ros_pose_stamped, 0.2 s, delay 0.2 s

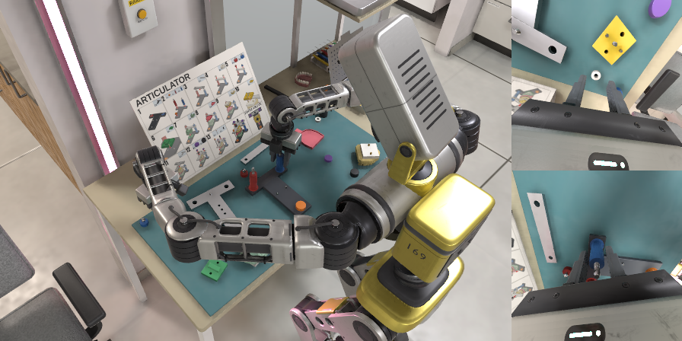R 439 -18 69, 0 0 -100, -94 -35 0, 32. L 540 345 56, -1 0 -100, -13 99 0, 38. Base. Camera -203 657 1138, 48 -43 -77, -67 -74 -1
right_pose: {position: {x: 0.4394, y: -0.0184, z: 0.0686}, orientation: {x: 0.821, y: -0.570, z: 0.002, w: 0.002}}
right_gripper: {position: 0.0324}
left_pose: {position: {x: 0.5399, y: 0.3451, z: 0.0564}, orientation: {x: 0.068, y: -0.998, z: 0.001, w: 0.003}}
left_gripper: {position: 0.0384}
base: {forward: 0.0000, left: 0.0000, turn_left: 0.000}

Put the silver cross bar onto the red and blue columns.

right_pose: {position: {x: 0.4395, y: -0.0181, z: 0.0788}, orientation: {x: 0.821, y: -0.570, z: 0.001, w: 0.002}}
left_pose: {position: {x: 0.5400, y: 0.3451, z: 0.0565}, orientation: {x: 0.068, y: -0.998, z: 0.001, w: 0.003}}
